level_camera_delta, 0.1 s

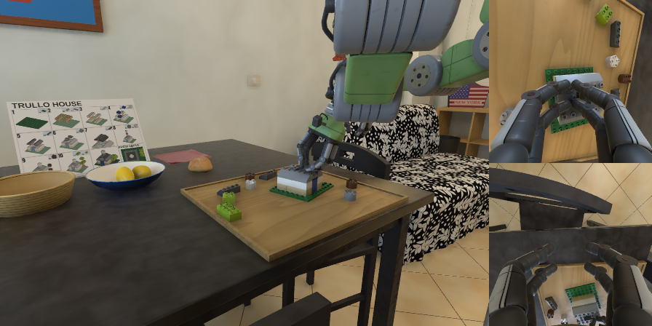R 388 151 999, 0 100 0, 54 0 -84, 45, tips 18 -31 147, 18 30 147, -18 30 147, -18 -30 146. L 175 211 751, -41 91 2, -65 -31 69, 0, tips 19 8 146, 18 -8 146, -18 -6 145, -18 10 147. Base. Camera 303, 0 26 97, 100 1 0

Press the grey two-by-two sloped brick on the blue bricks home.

R500500500500500500499t500500500i500500500m500500500r500500500 L500513498499500500499t500500500i500500500m500497503r500498499
